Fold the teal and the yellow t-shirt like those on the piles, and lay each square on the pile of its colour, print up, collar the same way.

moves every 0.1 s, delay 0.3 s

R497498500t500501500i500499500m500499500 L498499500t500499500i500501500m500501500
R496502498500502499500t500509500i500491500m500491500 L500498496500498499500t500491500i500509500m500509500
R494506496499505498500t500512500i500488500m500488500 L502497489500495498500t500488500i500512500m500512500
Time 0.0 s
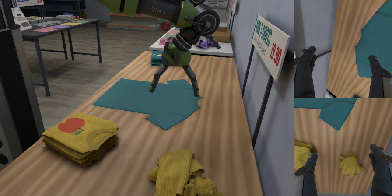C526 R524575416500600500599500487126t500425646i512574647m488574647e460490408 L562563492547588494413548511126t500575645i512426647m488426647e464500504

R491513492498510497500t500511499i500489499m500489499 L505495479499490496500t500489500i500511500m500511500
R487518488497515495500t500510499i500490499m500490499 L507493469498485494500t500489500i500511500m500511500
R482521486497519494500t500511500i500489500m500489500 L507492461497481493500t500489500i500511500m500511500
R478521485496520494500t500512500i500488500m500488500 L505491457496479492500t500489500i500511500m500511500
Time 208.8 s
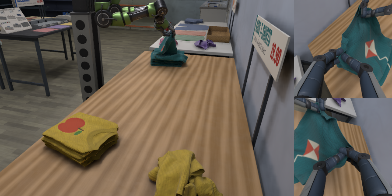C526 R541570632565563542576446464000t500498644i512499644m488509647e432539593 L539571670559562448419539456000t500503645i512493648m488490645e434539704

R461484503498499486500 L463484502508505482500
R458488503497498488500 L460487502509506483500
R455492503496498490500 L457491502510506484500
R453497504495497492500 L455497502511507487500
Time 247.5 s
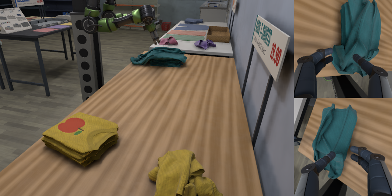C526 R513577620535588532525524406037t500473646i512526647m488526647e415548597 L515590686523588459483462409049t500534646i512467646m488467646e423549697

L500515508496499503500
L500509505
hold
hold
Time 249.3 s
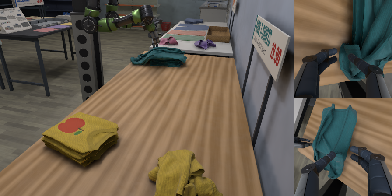C526 R514577620535588532525524406037t500473646i512526647m488526647e415548597 L514611687511593465479468408015t500514642i512482645m488483644e430550701

L499509497499499500500
hold
L499501499t500501500
hold
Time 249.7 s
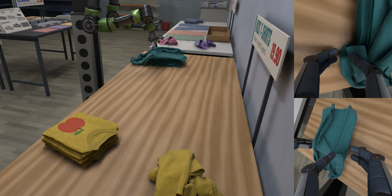C526 R514577620535588532525524406037t500473646i512526647m488526647e415548597 L514618686511594466478469407027t500522645i512479646m488478646e430550701

hold
L499501498503500500500t500496500i500504500m500505500
L499501497505500500500
L500501496507500500500i500504500m500505500
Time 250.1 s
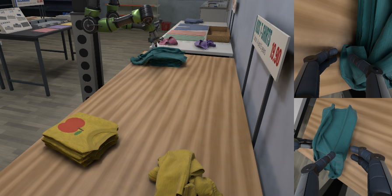C526 R514577620535588532525524406037t500473646i512526647m488526647e415548597 L514618685511593465479468407027t500522645i512479646m488478646e430550701

L500501495507500500500t500496500i500504500m500505500
L499502495507500501500t500497501i500504500m500505500
L499502495507500501500t500497501i500504500m500505500
L499502495508500501500t500497501i500505500m500505500
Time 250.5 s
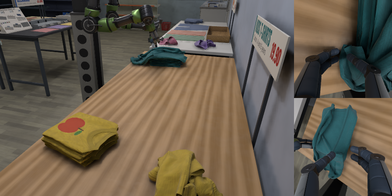C526 R513577620535588532525524406037t500473646i512526647m488526647e415548597 L514619685511595471479474406016t500516645i512483646m488484647e429550702

L499502495508499500500t500496500m500505500
L500503495508499500500t500495500i500505500m500505500
L500502495508499500500t500495500i500505500m500505500
Lt500495500i500505500m500505500
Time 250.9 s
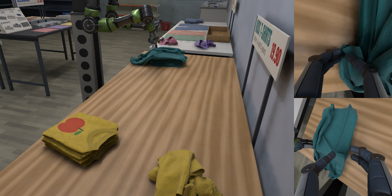C526 R513577620535588531525524406037t500473646i512526647m488526647e415548597 L514619683510597479480481404006t500512645i512488646m488489647e428550703

Lt500495500i500505500m500505500
Lt500495500i500505500m500506500
Lt500495500i500505500
Li500506499m500505499
